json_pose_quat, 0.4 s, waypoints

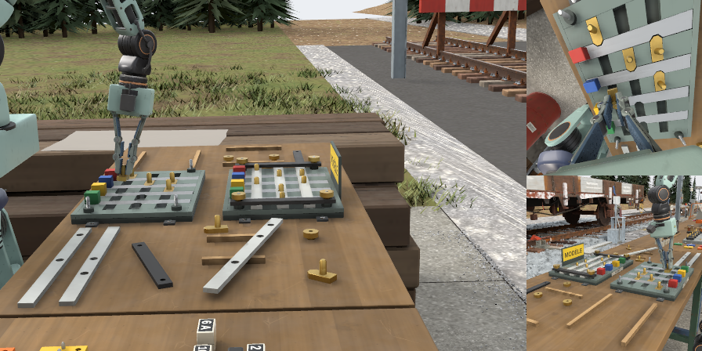R 248 305 81, -16 -11 -98, 99 -3 -15, 11. Base. Camera 544 -1312 439, 2 97 -24, 100 -2 -2
{"arm": {"position": [0.248, 0.305, 0.081], "rotation": [0.015, -0.710, -0.697, 0.095], "gripper": 0.011}, "base": [0.000, 0.000, 0.000]}

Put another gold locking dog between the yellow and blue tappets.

{"arm": {"position": [0.248, 0.305, 0.073], "rotation": [0.018, -0.710, -0.698, 0.093], "gripper": 0.000}}
